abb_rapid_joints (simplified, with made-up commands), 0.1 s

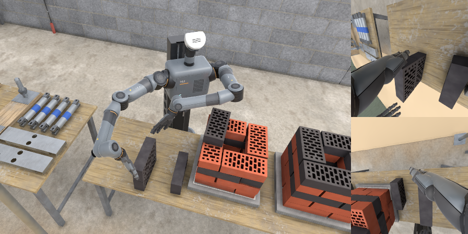R joints 60 81 -65 47 -49 97 -126, 566 -425 350, -15 93 -34, 22 -30 -93, 29, tips 58 103 74, 33 143 97, 6 153 101, -22 144 97. L joints 99 17 -81 99 -108 55 132, 366 -236 280, 77 -18 -62, 58 60 55, 28, tips 58 -103 74, 33 -143 96, 6 -153 101, -22 -144 97. Torso joints 558. Base. Camera 1295 -533 1455, -65 24 -72, 30 95 5
T_ROB_R: MoveAbsJ [60.1,80.9,-65.3,47.1,-49.2,96.6,-125.5], v10, fine, tool0;
T_ROB_R: g_MoveTo 28.5;
T_ROB_R: Set_thumb [58.1,103.0,73.6];
T_ROB_R: Set_index [33.3,142.9,96.6];
T_ROB_R: Set_middle [5.6,153.1,101.4];
T_ROB_R: Set_ring [-21.8,143.9,96.8];
T_ROB_L: MoveAbsJ [99.5,16.7,-80.5,99.3,-107.9,55.2,131.6], v10, fine, tool0;
T_ROB_L: g_MoveTo 28.1;
T_ROB_L: Set_thumb [57.9,-103.0,73.9];
T_ROB_L: Set_index [33.3,-142.5,96.3];
T_ROB_L: Set_middle [5.6,-152.7,101.0];
T_ROB_L: Set_ring [-21.8,-143.9,96.9];
Set_torso [557.6];
Set_base [0.0,0.0,0.0];

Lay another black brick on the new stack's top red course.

T_ROB_R: MoveAbsJ [58.5,80.7,-65.2,47.6,-48.9,95.2,-126.2], v80, fine, tool0;
T_ROB_R: Set_thumb [58.2,102.9,73.6];
T_ROB_R: Set_index [33.0,142.9,96.6];
T_ROB_R: Set_middle [5.6,152.3,102.3];
T_ROB_R: Set_ring [-22.2,143.9,96.7];
T_ROB_L: MoveAbsJ [98.4,15.7,-81.9,99.1,-109.9,54.4,132.7], v80, fine, tool0;
T_ROB_L: g_MoveTo 28.3;
T_ROB_L: Set_thumb [58.0,-102.9,74.0];
T_ROB_L: Set_index [33.3,-141.8,97.1];
T_ROB_L: Set_middle [5.6,-153.1,101.8];
T_ROB_L: Set_ring [-21.6,-144.0,96.8];
